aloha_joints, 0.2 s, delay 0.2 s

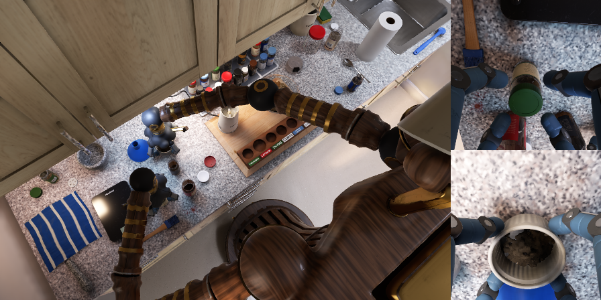R joints -13 72 -97 48 81 -73 -43, 702 234 37, 0 0 -100, -29 96 0, 82, tips 0 -49 178, 50 0 178, 0 53 178, -50 0 178. L joints 85 63 -103 125 61 -95 -93, 493 383 111, 0 0 -100, 71 70 0, 65, tips 0 43 179, 43 0 179, 0 -42 179, -42 0 179. Torso joints 523. Base. Camera 171 337 1333, 25 -23 -94, -60 -80 3
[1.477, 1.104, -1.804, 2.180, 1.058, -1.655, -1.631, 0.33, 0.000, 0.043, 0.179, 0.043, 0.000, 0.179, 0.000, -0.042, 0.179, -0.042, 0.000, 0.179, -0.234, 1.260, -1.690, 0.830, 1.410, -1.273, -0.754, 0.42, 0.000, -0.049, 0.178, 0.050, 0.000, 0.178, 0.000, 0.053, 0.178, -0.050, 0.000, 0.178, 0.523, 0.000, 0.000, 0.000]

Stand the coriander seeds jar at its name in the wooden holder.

[1.479, 1.104, -1.805, 2.182, 1.056, -1.654, -1.631, 0.29, 0.000, 0.038, 0.179, 0.038, 0.000, 0.179, 0.000, -0.037, 0.179, -0.037, 0.000, 0.179, -0.234, 1.261, -1.690, 0.831, 1.410, -1.273, -0.753, 0.34, 0.000, -0.034, 0.174, 0.029, 0.000, 0.172, -0.002, 0.029, 0.171, -0.028, 0.002, 0.171, 0.523, 0.000, 0.000, 0.000]
